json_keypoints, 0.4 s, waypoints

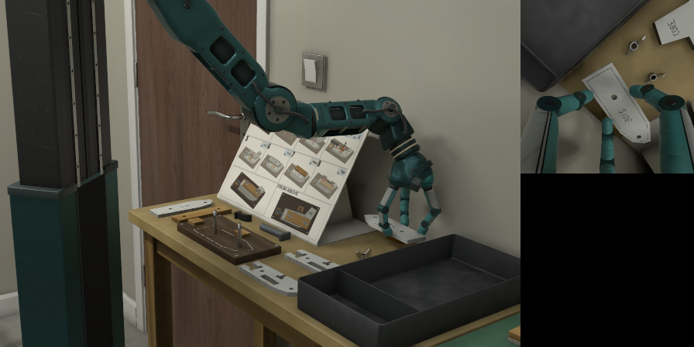R 523 284 66, 0 0 -100, -95 30 0, 59, tips 0 -33 153, 40 23 153, -29 17 152. Base. Camera 640 -1246 607, -27 92 -27, 96 28 1
{"arm": {"points": [523.1, 284.2, 185.9, 560.6, 272.0, 65.9, 485.2, 295.8, 66.0], "thumb": [0.0, -33.1, 152.5], "index": [40.2, 23.2, 153.3], "middle": [-29.3, 16.9, 152.4]}, "base": [0.0, 0.0, 0.000]}

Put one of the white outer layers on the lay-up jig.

{"arm": {"points": [495.5, 241.3, 231.5, 512.8, 216.9, 111.0, 469.8, 264.6, 112.2], "thumb": [0.0, -29.5, 151.5], "index": [25.7, 14.5, 150.3], "middle": [-27.4, 16.0, 151.1]}}
